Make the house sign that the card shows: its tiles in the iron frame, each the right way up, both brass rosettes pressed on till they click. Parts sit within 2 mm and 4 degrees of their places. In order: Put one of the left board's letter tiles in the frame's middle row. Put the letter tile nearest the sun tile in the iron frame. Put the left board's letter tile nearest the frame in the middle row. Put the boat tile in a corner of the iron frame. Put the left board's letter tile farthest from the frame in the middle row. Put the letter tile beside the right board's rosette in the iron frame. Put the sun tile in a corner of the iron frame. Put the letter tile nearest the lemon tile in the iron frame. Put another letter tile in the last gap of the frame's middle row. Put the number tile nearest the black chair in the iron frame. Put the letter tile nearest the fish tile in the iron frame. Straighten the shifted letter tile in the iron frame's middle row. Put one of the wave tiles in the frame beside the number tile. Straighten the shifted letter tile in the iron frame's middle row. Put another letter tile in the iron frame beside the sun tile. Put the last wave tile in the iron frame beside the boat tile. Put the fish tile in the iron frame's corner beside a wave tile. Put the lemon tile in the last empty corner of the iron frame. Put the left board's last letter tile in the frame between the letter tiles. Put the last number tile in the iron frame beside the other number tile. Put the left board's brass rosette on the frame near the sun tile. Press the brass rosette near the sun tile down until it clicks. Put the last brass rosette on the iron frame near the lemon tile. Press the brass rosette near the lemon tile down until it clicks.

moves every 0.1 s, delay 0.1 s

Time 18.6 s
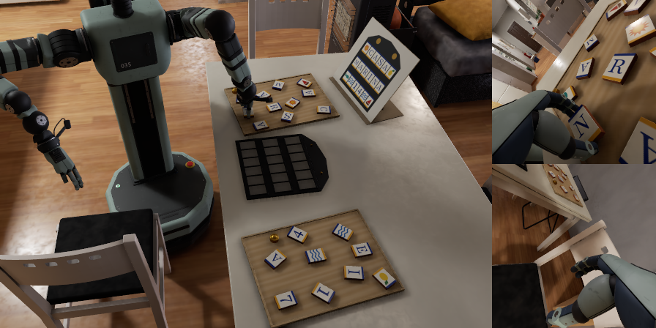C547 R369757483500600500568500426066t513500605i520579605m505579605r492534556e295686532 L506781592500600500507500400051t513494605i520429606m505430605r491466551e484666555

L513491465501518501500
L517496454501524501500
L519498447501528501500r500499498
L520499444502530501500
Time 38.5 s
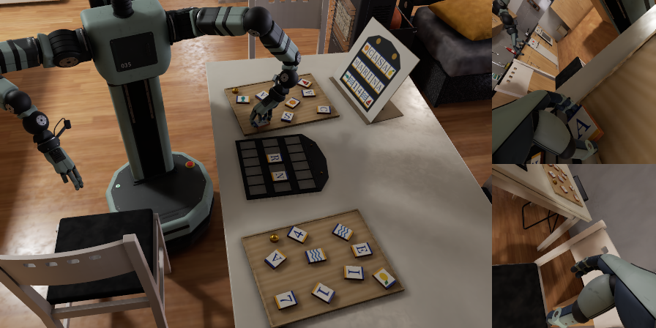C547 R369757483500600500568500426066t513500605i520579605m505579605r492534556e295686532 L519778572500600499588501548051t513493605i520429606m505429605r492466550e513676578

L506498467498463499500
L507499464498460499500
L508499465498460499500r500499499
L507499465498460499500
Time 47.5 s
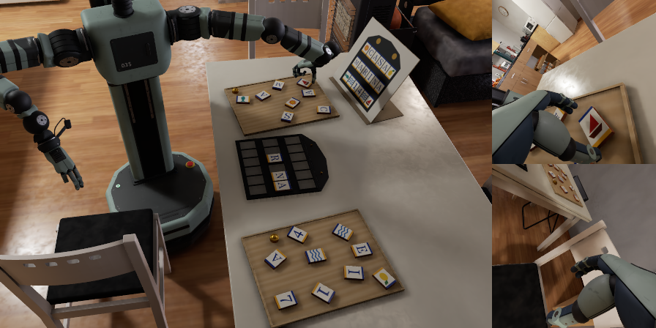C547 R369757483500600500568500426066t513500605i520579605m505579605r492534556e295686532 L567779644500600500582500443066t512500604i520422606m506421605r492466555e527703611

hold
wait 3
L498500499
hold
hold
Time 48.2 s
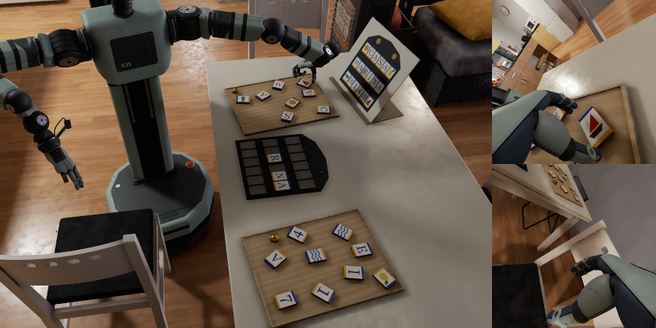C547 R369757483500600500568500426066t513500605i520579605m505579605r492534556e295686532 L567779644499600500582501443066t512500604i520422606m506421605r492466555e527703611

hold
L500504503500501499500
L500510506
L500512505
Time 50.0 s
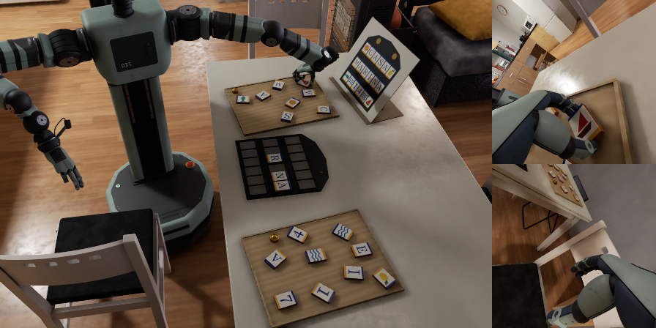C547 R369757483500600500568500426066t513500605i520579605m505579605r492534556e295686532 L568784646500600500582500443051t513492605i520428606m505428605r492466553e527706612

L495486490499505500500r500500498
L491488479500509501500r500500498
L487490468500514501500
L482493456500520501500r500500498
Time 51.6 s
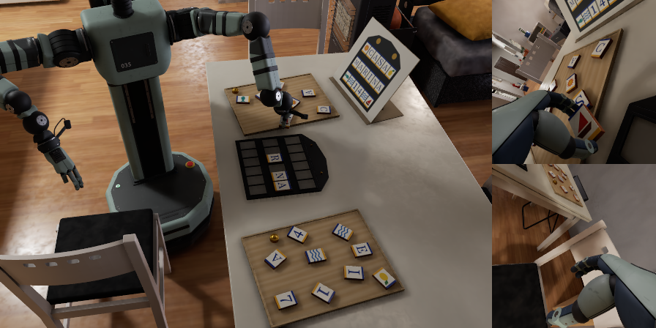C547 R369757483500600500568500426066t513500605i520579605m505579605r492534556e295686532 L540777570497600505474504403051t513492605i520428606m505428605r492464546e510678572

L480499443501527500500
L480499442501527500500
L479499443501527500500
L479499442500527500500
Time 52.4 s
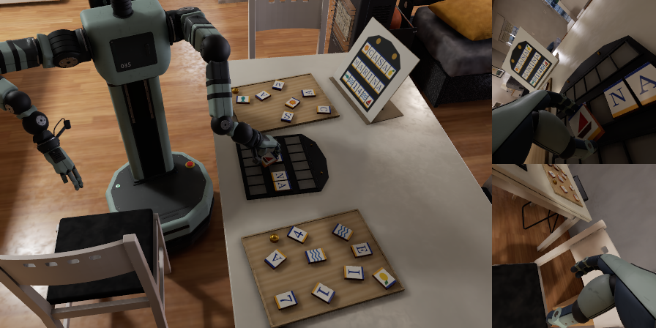C547 R369757483500600500568500426066t513500605i520579605m505579605r492534556e295686532 L522777521502600510413506451051t513492605i520428606m505428605r492464546e479684547

L484503457500520500500
L489505468500516500500
L493507478500511500500
L496506487499507499500
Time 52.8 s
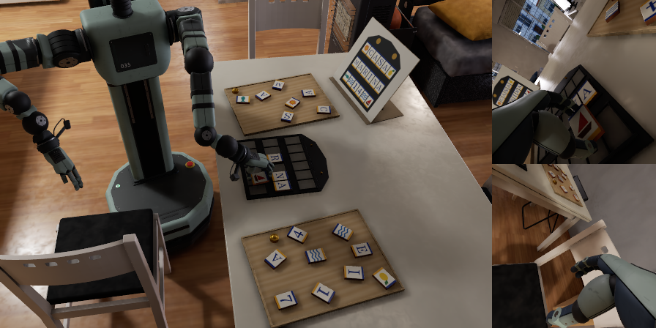C547 R369758482500600500568500426066t513500605i520579605m505579605r492534556e295686532 L514779502504599510402506479051t513492605i520428606m505428605r492464546e468691543

L497505494499504500500
L499503498
hold
hold
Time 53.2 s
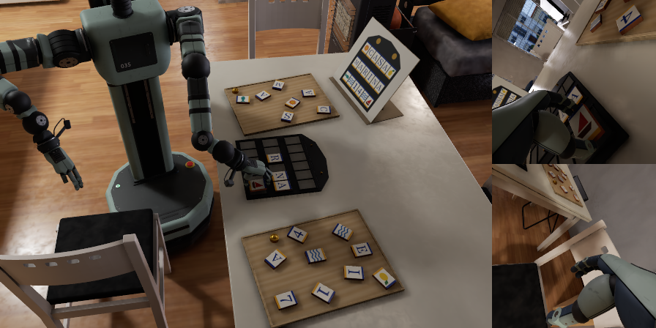C547 R369757483500600500568500426066t513500605i520579605m505579605r492534556e295686532 L513781497505599510401507486051t513492605i520428606m505428605r492464546e466695542

L500500502
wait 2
L501499502
hold
L501499502
L502499503
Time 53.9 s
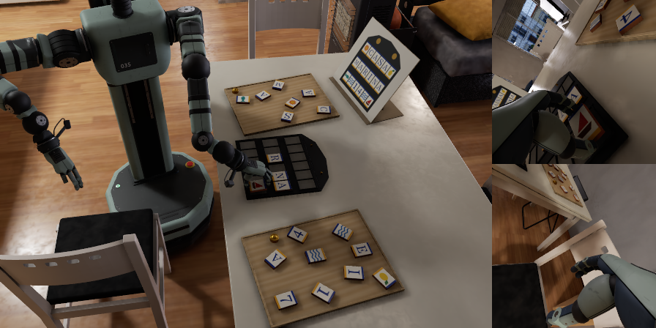C547 R369757483500600500568500426066t513500605i520579605m505579605r492534556e295686532 L513782497505599509401507486051t513492605i520428606m505428605r492464546e466695542

hold
L501499503
hold
hold
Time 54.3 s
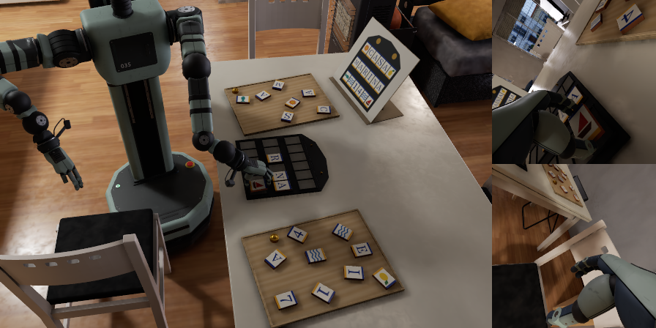C547 R369757483500600500568500426066t513500605i520579605m505579605r492534556e295686532 L513782498505599509401506486051t513492605i520428606m505428605r492464546e466695542

L500501501500501499500
L500503500
L500505500
L500506501
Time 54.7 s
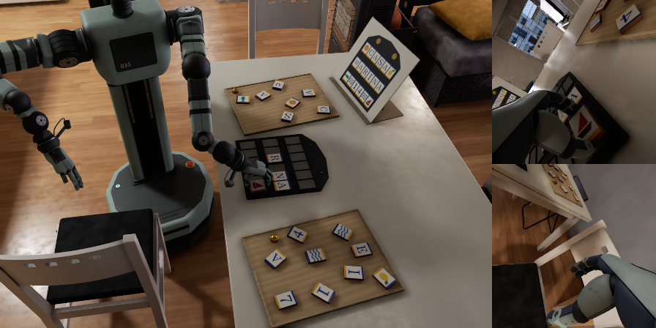C547 R369757483500600500568500426066t513500605i520579605m505579605r492534556e295686532 L513782498506599509401507487051t513492605i520428606m505428605r492464546e466696542

L500505502
L501503502
L500501500
L499501499499500500500
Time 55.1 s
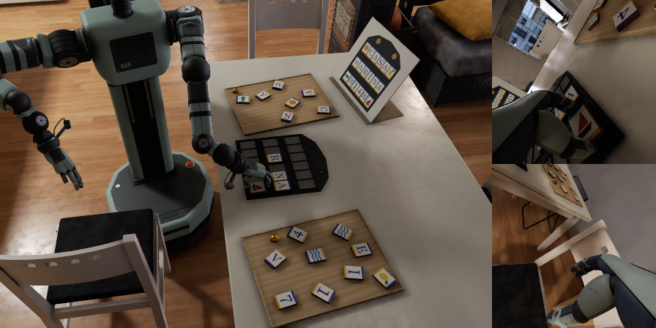C547 R369757483500600500568500426066t513500605i520579605m505579605r492534556e295686532 L513785497506599510401507487051t513492605i520428606m505428605r492464546e465698542

L500501501497500502500
L501502503494500504500
L501502503493500504500
L501502503494500503500t501489499i499505500m500506499
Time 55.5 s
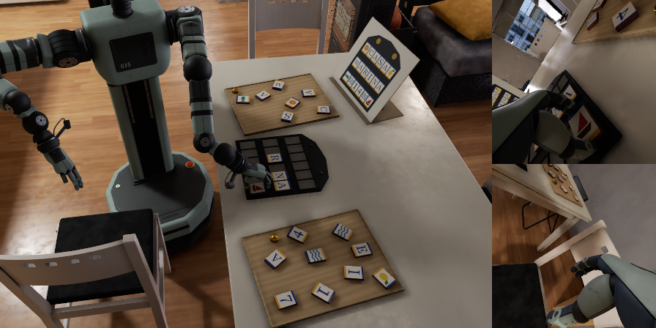C547 R369757483500600500568500426066t513500605i520579605m505579605r492534556e295686532 L513785497504600505401504487051t512492605i520428606m505428605r492464546e468696542

Lt500496500i500502500m500502500
L500500501499500501500t499500500i500499500m500499500
L500499501t500501500
Li500499500m500499500
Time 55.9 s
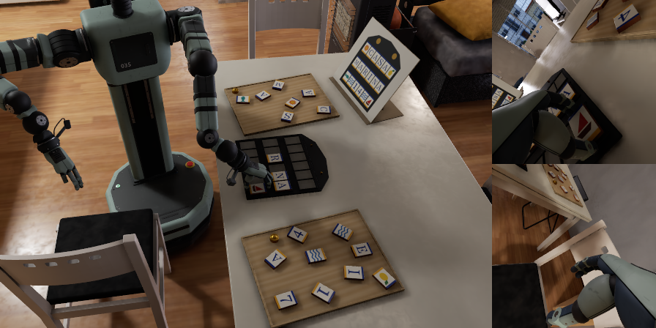C547 R369757483500600500568500426066t513500605i520579605m505579605r492534556e295686532 L513786497501600500401501487053t512493605i520427606m505427606r492464546e471693543

Lt500501500i500499500m500499500
Lt500503500i500497500m500497500
Lt500503500m500497500
Lt500503500r500501502
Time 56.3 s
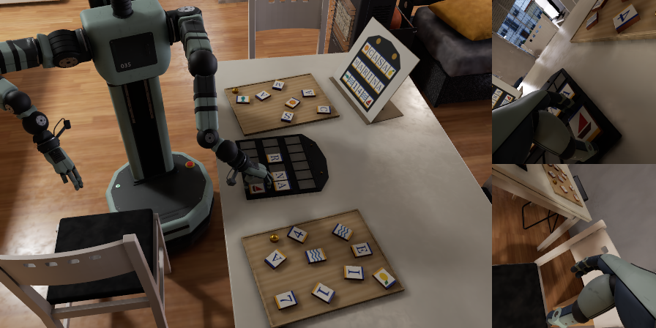C547 R369757483500600500568500426066t513500605i520579605m505579605r492534556e295686532 L513786497500600500401500487057t512494605i520425606m505425605r492464546e471693543

Lt500502500r500501504
Lt500503500i500498500m500498500r500502506
L500494502t500503500m500498500r500502505
L500487503t500503500i500498500r500501505
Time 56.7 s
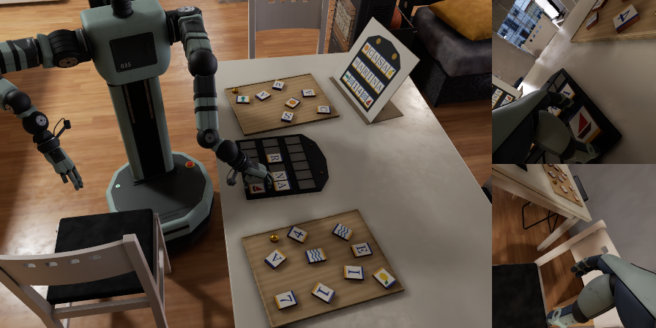C547 R369757483500600500568500426066t513500605i520579605m505579605r492534556e295686532 L513786497500600500401500487062t512498605i520423606m505423606r492466550e471693543

L502483507499502500500r500500503
L503484513500505500500
L505487524500509500500
L507490536500514500500
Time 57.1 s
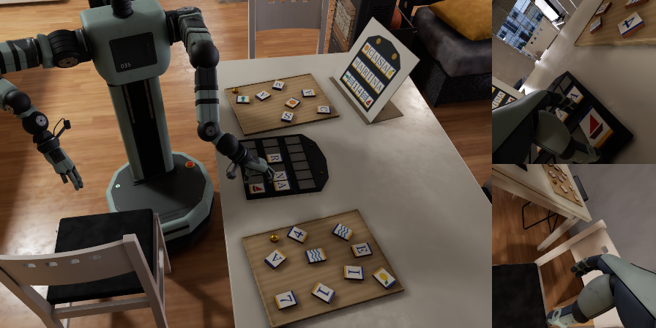C547 R369758483500600500568500426066t513500605i520579605m505579605r492534556e295686532 L514780500501600500401501490067t512501605i520421606m505421605r492467555e473685545

L510494549501519500500
L512498560501523501500
L511501564501525501500
L510501566500526501500
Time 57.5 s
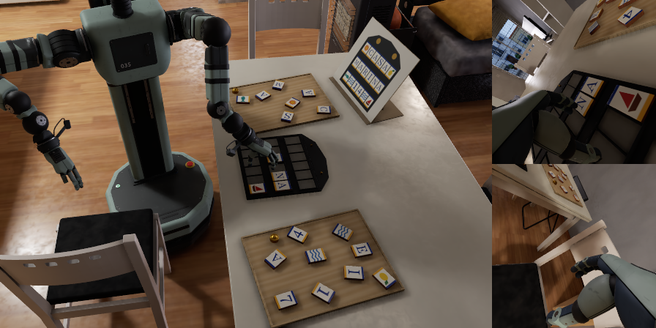C547 R369757483500600500568500426066t513500605i520579605m505579605r492534556e295686532 L517777518501600500401501516067t512501605i520421606m505421605r492466555e483669554

L509501564500526501500
L509501564500525501500e540486546
L509501558500523501500e538491549
L508501553500522501500e538496555
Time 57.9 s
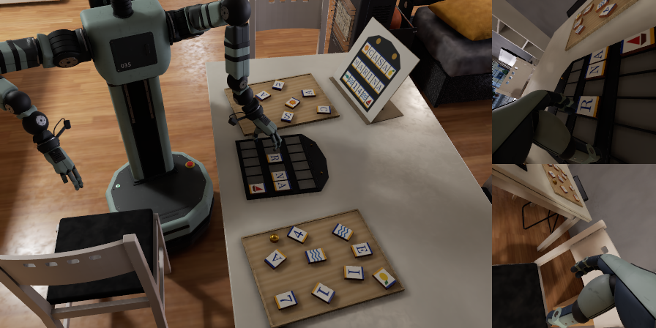C547 R369758483500600500568500426066t513500605i520579605m505579605r492534556e295686532 L522777544500600500414500551067t512501605i520421606m505421605r492466555e498661570

L507501549500521501500e535500558
L507500549500521501500e531505562
L507500550500522501500
L508500554499524501500
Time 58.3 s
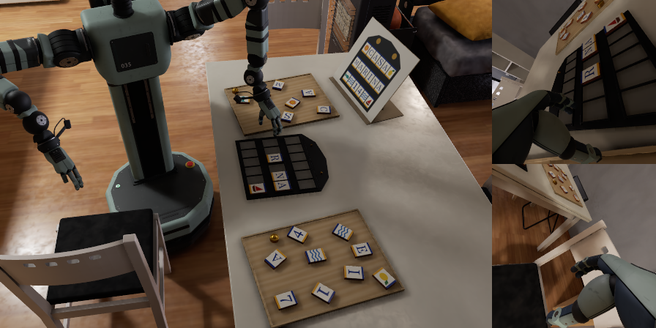C547 R369757483500600500568500426066t513500605i520579605m505579605r492534556e295686532 L526777566500600500432500573067t512501605i520421606m505421605r492466555e513660594

L509500560499526500500
L510499562499526500500
L511499564500526500500
L511499564500526500500
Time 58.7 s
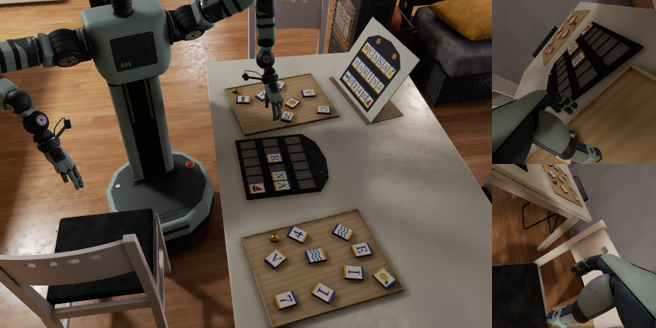C547 R369757483500600500568500426066t513500605i520579605m505579605r492534556e295686532 L530777590499600500462500592067t512501605i520421606m505421605r492466555e519664614

L510500564500526500500
L510500564500526500500
L509500564500526500500
L508501556500522500500
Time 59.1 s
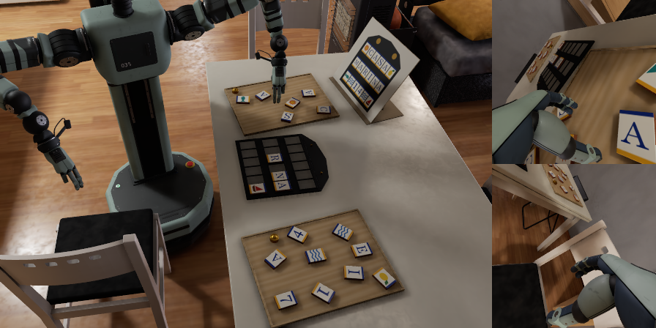C547 R369757483500600500568500426066t513500605i520579605m505579605r492534556e295686532 L536777617500600500499500600067t512501605i520421606m505421605r492466555e522672624

L507502549500519500500e500524529
L505503536500515500500
L504503526500511500500
L503502517501506500500
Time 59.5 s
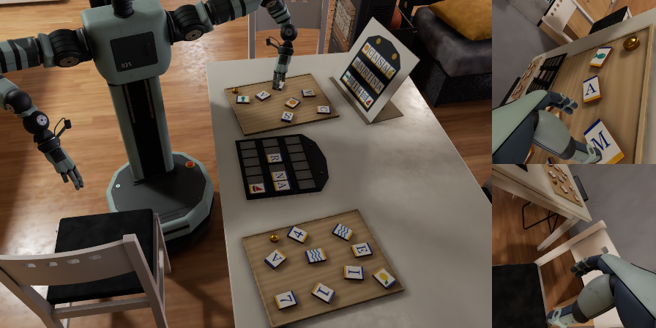C547 R369757483500600500568500426066t513500605i520579605m505579605r492534556e295686532 L539778637500600499528500596067t512501605i520421606m505421605r492466555e522682636

L501502510501503500500
L500501504500502500500
hold
hold
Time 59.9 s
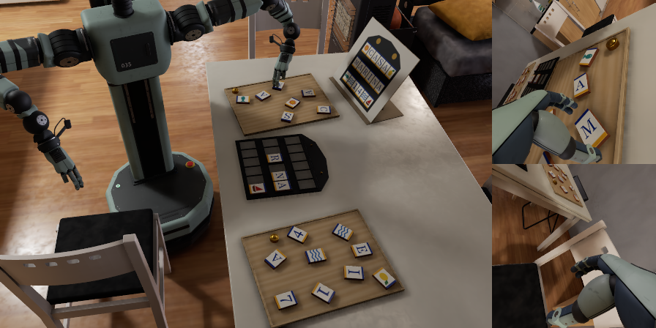C547 R369757483500600500568500426066t513500605i520579605m505579605r492534556e295686532 L540779642500600500534500594067t512501605i520421606m505421605r492466555e522686639

hold
hold
L498499500
L498499499
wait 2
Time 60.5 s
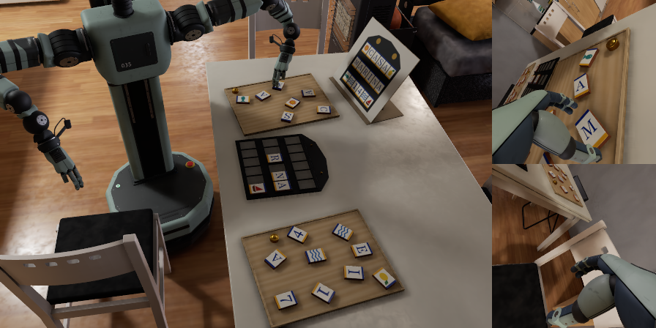C547 R369757483500600500568500426066t513500605i520579605m505579605r492534556e295686532 L540779641500600500534500594067t512501605i520421606m505421605r492466555e522686638

hold
L500504501500499500500
L502508500500498500500
L501511500
L500511500m500501500
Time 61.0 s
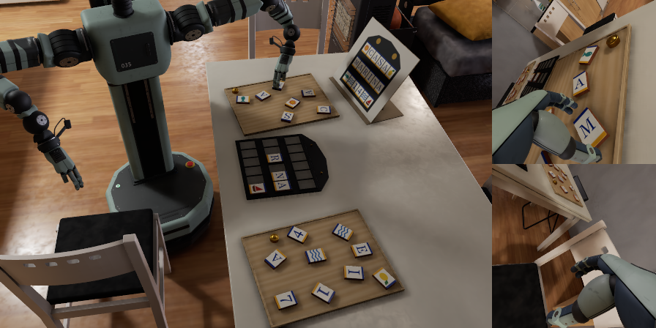C547 R369757483500600500568500426066t513500605i520579605m505579605r492534556e295686532 L541781641500600500533500594067t512501605i520421606m505421605r492466555e522687639

L499508501i500499500
L499504501t501495501i500502500m500503500
Lt501500500i500500499m500501500
L499500500t500497500i500503500m500504500
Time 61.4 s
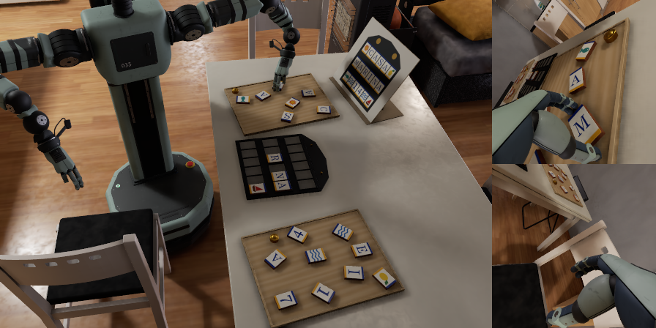C547 R369757483500600500568500426066t513500605i520579605m505579605r492534556e295686532 L541784641500600500533500594064t513499605i520422606m505423605r492466555e522690640

Lt500495499i500506500m500505500
Lt500491499
Lt500497500m500505500
Lt500501500i500504500m500501500
Lt500496500i500502500m500502499
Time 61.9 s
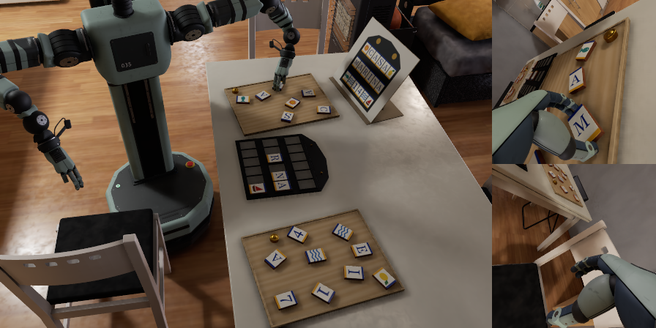C547 R369757483500600500568500426066t513500605i520579605m505579605r492534556e295686532 L541785641500600500533500594054t513494604i520427605m505427606r492466555e522690640

Lt500488500i500503500m500503499r500500498
Lt501483499i500505500m500506499
L499498501i499506500r500500497
L499494501i499507500m500508499
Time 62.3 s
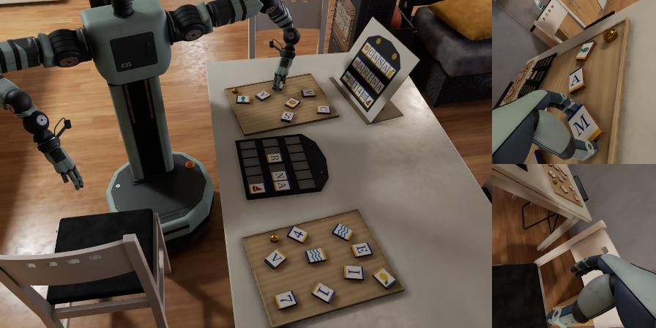C547 R369757483500600500568500426066t513500605i520579605m505579605r492534556e295686532 L541785641500600500533500594052t513492605i520428605m505428605r492466554e522690640

L499488500i499508500r500500498
L498486496500497500500r500500498
L498485490500492499500
L496488479499485499500r500500498
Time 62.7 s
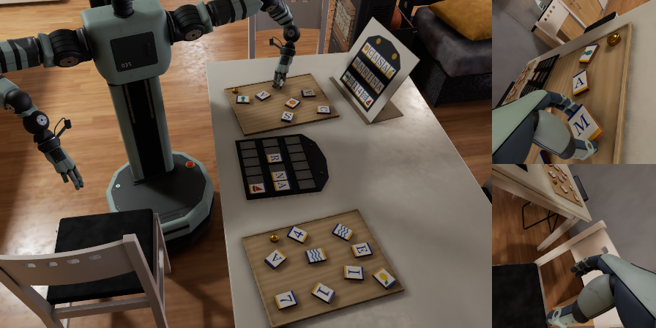C547 R369757483500600500568500426066t513500605i520579605m505579605r492534556e295686532 L540781641500600500531500595051t513492605i520428606m505428605r492466551e522687639

L494490469499479499500
L493494456499470499500r500499498
L491497446499463498500
L490499441499460498500e496475471
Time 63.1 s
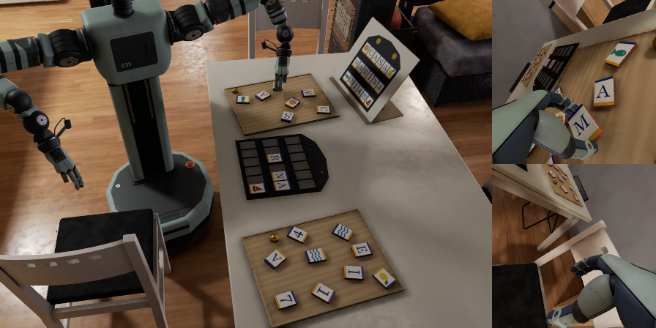C547 R369757483500600500568500426066t513500605i520579605m505579605r492534556e295686532 L539777628501600499501501600051t513492605i520428606m505428605r492466549e522676631

L490499442499461498500e495479474
L490500442500460498500r500499499
L491499445500461497500
L492499457501470497500
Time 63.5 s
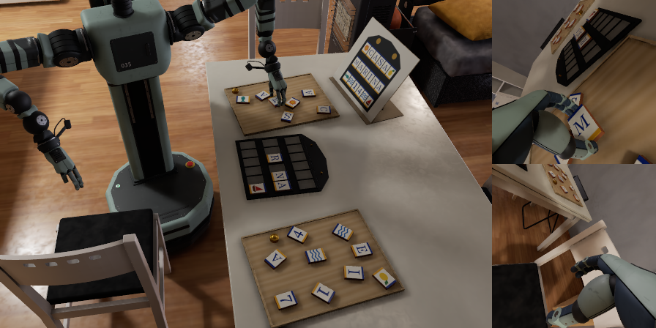C547 R369757483500600500568500426066t513500605i520579605m505579605r492534556e295686532 L535777603504600500446502584051t513492605i520428606m505428605r492465548e520666620

L495498469501478498500
L497499476500482499500
L498499478500483499500
L497499478501483499500e483493444
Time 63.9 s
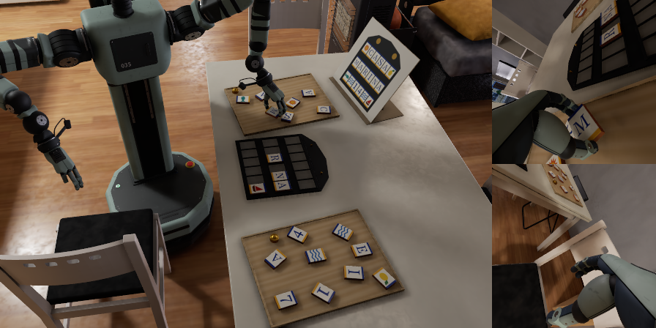C547 R369757483500600500568500426066t513500605i520579605m505579605r492534556e295686532 L532777588506600502419504559051t513492605i520428606m505428605r492464547e517662607

L497498478501483498500e476496436
L498497478501484498500
L498497479500484498500
L498498479500483498500
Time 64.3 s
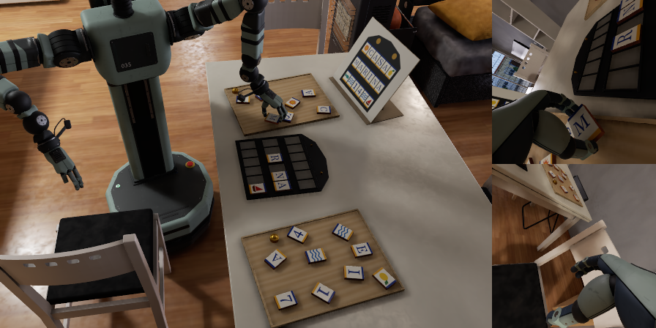C547 R369757483500600500568500426066t513500605i520579605m505579605r492534556e295686532 L530777578507600504408505540051t513492605i520428606m505428605r492464547e508660583

L498499478500482498500
L498500471501479498500
L497501465501475498500
L496504468500477498500
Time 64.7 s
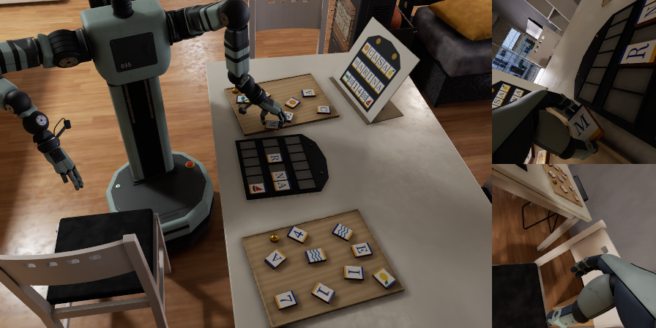C547 R369757483500600500568500426066t513500605i520579605m505579605r492534556e295686532 L529778567507600507401506515051t513492605i520428606m505428605r492464547e494664564

L496506477500483499500
L498506487500489500500
L500505493500494500500
L500503497t499486498i500507499r500499499
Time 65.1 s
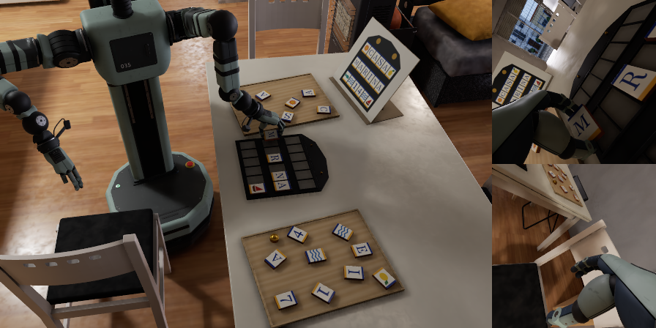C547 R369758482500600500568500426066t513500605i520579605m505579605r492534556e295686532 L527780556506599509401507489051t513492605i520428606m505428605r492464547e486668556

L500502500
hold
hold
Lt501485499
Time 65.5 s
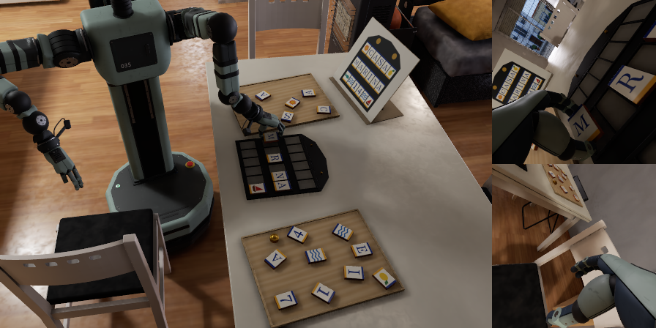C547 R369757483500600500568500426066t513500605i520579605m505579605r492534556e295686532 L527781555506599510401507487051t512492604i520429605m505428605r492464546e486669555

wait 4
L501500502t502485499
hold
hold
hold
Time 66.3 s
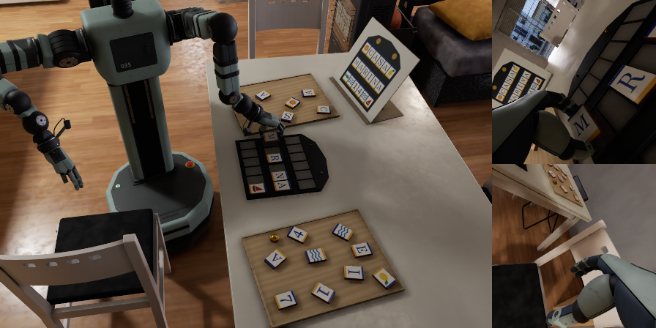C547 R369757483500600500568500426066t513500605i520579605m505579605r492534556e295686532 L527781556506599510401507487051t513492604i520429605m505428605r492463546e486669555

L499502499500499500500
L498505498499498501500
L499507498
L500507500
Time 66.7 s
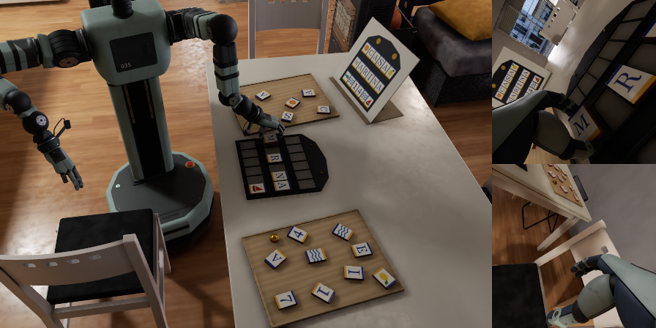C547 R369757483500600500568500426066t513500605i520579605m505579605r492534556e295686532 L526783555505599509401506485051t513492604i520429605m505428605r492463546e486670555

L500505501
L500503501
L499502499
L498501498
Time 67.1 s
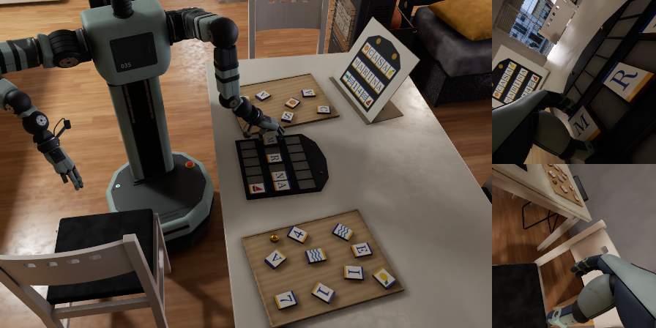C547 R369757483500600500568500426066t513500605i520579605m505579605r492534556e295686532 L526785555505599509401506485051t513492604i520429605m505428605r492463546e487672554

L499501500497500501500
L500502502494500503500
L501502502493500504500
L501502502494500504500t502489499i500505500m500506499
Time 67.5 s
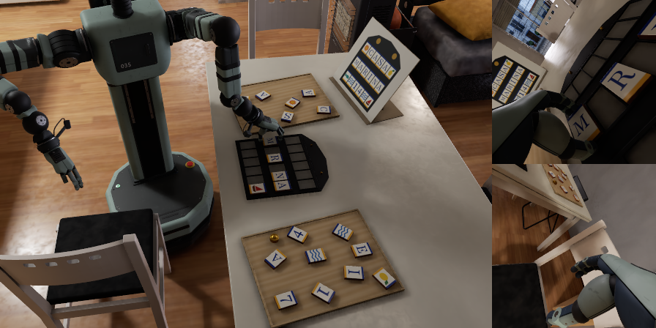C547 R369757483500600500568500426066t513500605i520579605m505579605r492534556e295686532 L526786554502600504401503485051t512492604i520428605m505428605r492463546e488672555

L500501501496500502500t501496500i500502500m500502500
L500501501t500501500i500499500m500499500
hold
Lt500501500i500499500m500499500
